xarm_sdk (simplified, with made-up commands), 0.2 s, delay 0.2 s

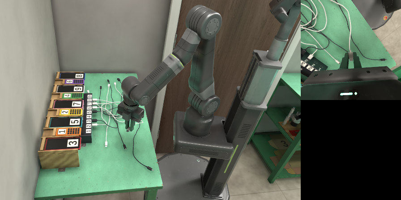R 403 166 94, -1 1 -100, -91 41 1, 13. Camera 335 989 895, -1 -79 -61, -99 -7 11
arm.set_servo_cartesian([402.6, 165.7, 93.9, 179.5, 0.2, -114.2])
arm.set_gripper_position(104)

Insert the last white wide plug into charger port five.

arm.set_servo_cartesian([484.9, 93.5, 84.9, 180.0, 0.2, -142.8])
arm.set_gripper_position(3)
